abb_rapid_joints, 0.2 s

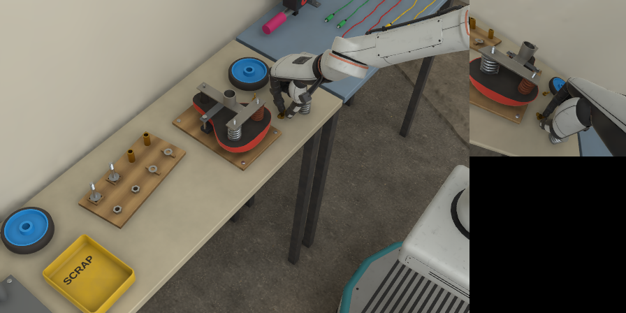R joints -8 1 127 -44 20 46, 592 51 22, 3 -1 -100, 99 -17 3, 0, tips 21 54 176, 23 79 178, 10 64 90, -14 61 80, -31 59 72. Torso joints 399. Base. Camera 54 965 1146, 38 -50 -78, -79 -61 0
MoveAbsJ [-7.8,1.0,127.4,-43.7,20.3,45.8], vmax, fine, tool0;
g_MoveTo 0.0;
Set_thumb [21.5,54.4,176.5];
Set_index [22.8,78.9,178.4];
Set_middle [9.5,64.0,89.7];
Set_ring [-13.9,61.0,79.9];
Set_little [-31.0,59.3,72.4];
Set_torso [399.5];
Set_base [0.0,0.0,0.0];

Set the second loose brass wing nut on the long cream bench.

MoveAbsJ [-7.8,0.0,126.7,-41.2,21.8,42.3], vmax, fine, tool0;
g_MoveTo 7.5;
Set_thumb [21.5,45.3,176.5];
Set_index [21.9,86.9,178.4];
Set_middle [9.5,63.0,95.7];
Set_ring [-13.9,59.5,83.9];
Set_little [-30.5,57.3,76.9];
